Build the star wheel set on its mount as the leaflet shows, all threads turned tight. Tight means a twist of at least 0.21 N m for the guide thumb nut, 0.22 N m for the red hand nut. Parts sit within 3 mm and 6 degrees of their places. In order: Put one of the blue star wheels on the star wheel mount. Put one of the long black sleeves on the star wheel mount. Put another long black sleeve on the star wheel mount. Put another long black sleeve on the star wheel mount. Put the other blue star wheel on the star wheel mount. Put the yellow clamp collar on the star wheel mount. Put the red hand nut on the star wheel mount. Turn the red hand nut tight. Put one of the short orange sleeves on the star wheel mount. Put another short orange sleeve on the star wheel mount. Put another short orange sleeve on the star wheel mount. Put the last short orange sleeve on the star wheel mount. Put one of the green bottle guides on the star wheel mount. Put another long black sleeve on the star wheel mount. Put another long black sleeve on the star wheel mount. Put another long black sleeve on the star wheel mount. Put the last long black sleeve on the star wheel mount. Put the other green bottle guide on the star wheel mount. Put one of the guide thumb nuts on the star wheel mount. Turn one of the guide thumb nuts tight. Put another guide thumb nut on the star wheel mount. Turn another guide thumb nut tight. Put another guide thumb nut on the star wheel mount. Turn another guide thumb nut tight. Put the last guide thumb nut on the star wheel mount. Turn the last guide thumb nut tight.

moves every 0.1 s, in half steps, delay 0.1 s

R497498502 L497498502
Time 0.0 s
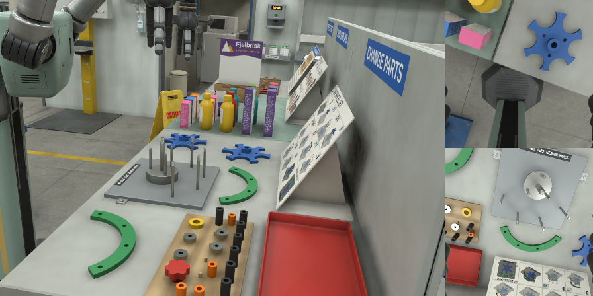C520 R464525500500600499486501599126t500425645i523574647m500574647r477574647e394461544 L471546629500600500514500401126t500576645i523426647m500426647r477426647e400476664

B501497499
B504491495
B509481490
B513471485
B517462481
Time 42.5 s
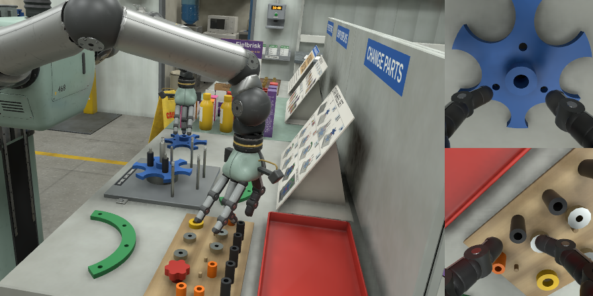C520 R517606444500600500429499430029t500476645i523597634m500523647r477603629e447510427 L472609603500600499500501600048t500534645i523398629m500468647r477398629e432524662

R497526499t500502500i500505495m500497500
R497518499t500506500m500494500
R496510498m500494500
R497506499t500506500m500494500e508518502
Rt500502499m500496498e507518500
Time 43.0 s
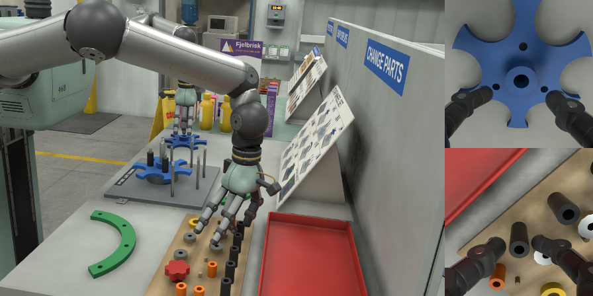C520 R517612444500600500428500430021t500480645i523598633m500518647r477603629e448514426 L472609603500600499500501600048t500534645i523398629m500468647r477398629e432524662

R499500498500500500500t500505498i500502498m500492497r500496504
R496498498t500501500i500504496m500499500r500500499
Rt500504499i500504497m500495499r500499501
Rt500504499i500501499m500494498r500496504
R497494499i500499501m500493498r500494505
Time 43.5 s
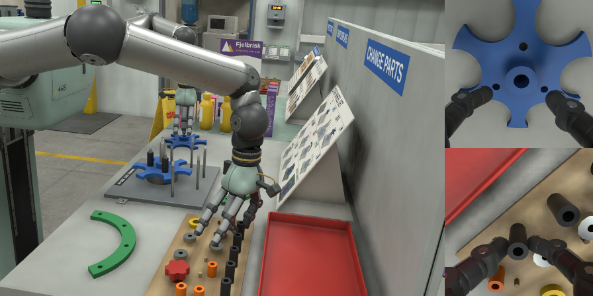C520 R517613444499600500428500430015t500483645i523598633m500515647r477601630e448516425 L472609603500600499500501600048t500534645i523398629m500468647r477398629e432524662

R498474501t500504499i500496503r500494505
R496452505500504500500i500495504r500495504
R484442524500514500500r500495504
R469442545500524500500i500496503r500497502
R457448564500528500500i500498501r500499500e488466503
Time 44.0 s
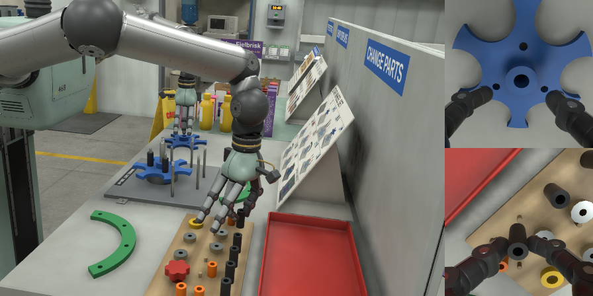C520 R516604446500600500425500434013t500483645i523594636m500514647r477594637e446511425 L472609603500600499500501600048t500534645i523398629m500468647r477398629e432524662

R452456577498530501500e489462512
R449462584498532501500i500499501r500503497e491460520
R447468585500532500500i500496502e495464522
R445470586500532500500i500497502e498470523
R445472586500532500500i500499500e497468530
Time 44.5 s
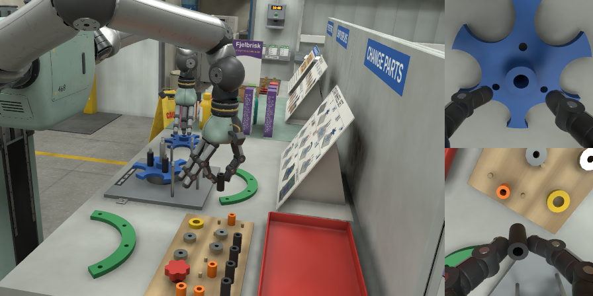C520 R503593467500600499409500458013t500483645i523591638m500514647r477588640e443501427 L472609603500600499500501600048t500534645i523398629m500468647r477398629e432524662

R447476585500532500500i500498501e502474534
R447478585500532500500e503474538
R446480588500532500500e503472543
R444482589500532500500e507480545
R445484586500532500500e513490544
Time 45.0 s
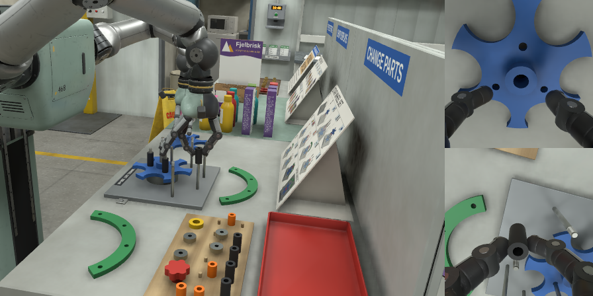C520 R489587491500600498401500487013t500483645i523588640m500514647r477588640e443493437 L472609603500600499500501600048t500534645i523398629m500468647r477398629e432524662

R445488586500532500500e517496546
R449492581502530499500e513496548
R452494575502528499500e503484554
R457496564500524500500e502484553
R464502553500520500500e509498544
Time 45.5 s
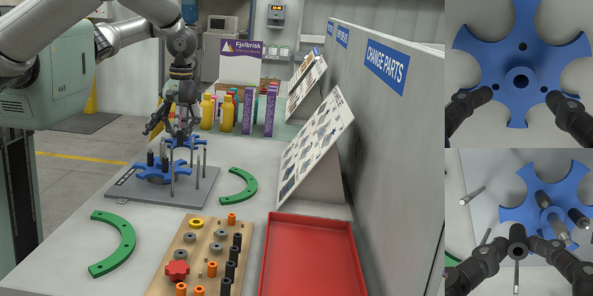C520 R475584514500600497401501516013t500483645i523587640m500514647r477588640e445489450 L472609603500600499500501600048t500534645i523398629m500468647r477398629e432524662

R476514536500514500500
R486520518502508499500
R493514507502504499500
hold
hold
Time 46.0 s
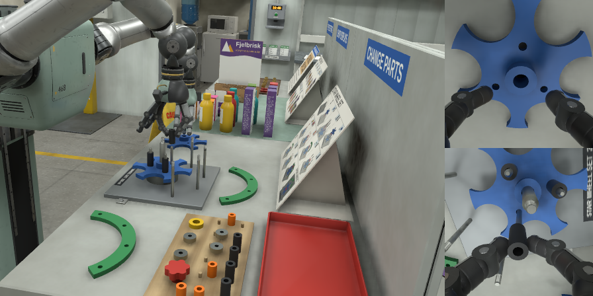C520 R470587523501600497404501527013t500483645i523587640m500514647r477588640e447490457 L472609603500600499500501600048t500534645i523398629m500468647r477398629e433524662

hold
R499502498503500505500
R501506497504500510500
R500506496
R499506498
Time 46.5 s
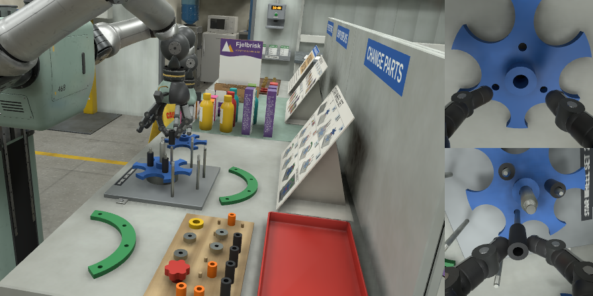C520 R470588523497600498404498527013t500483645i523587640m500514647r477588640e448491456 L472609603500600499500501600048t500534645i523398629m500468647r477398629e433524662

R497506499
R497508499
R496508498
R498508497
hold
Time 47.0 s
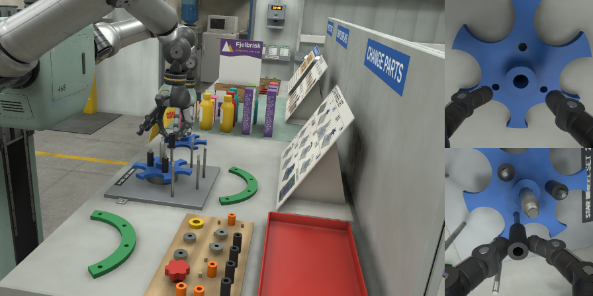C520 R470590523496600499404497527013t500483645i523587640m500514647r477588640e449493456 L472609603500600499500501600048t500534645i523398629m500468647r477398629e432524662

hold
R497498499
hold
R497500499t500504498i500499501m500492497
R497508499t500505498i500497502r500504497
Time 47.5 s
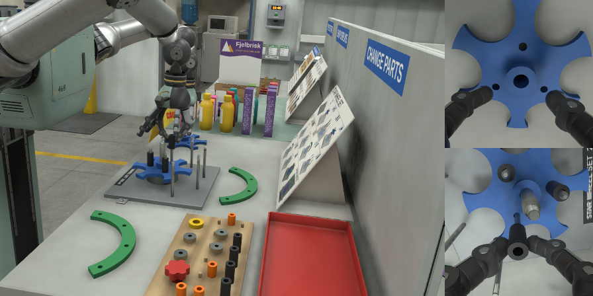C520 R470591523496600499404497527013t500483645i523587640m500514647r477588640e449493456 L472609603500600499500501600048t500534645i523398629m500468647r477398629e433524662

R497518499t500506498i500496502m500491496r500503498
R496526498m500490496r500502499
R498532497t500507498i500496502m500489496
R499534498i500496502r500501500
R497532499i500495502
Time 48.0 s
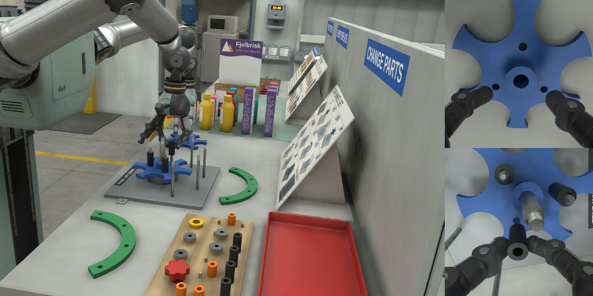C520 R470597523496600498404497527012t500483645i523583643m500513646r477590640e451497457 L472609603500600499500501600048t500534645i523398629m500468647r477398629e433524662

R497524499r500499501
R497516499t500505498i500499501m500492497
Rt500502499i500502499m500497499r500501499
Rt500499500m500501500
R498498497
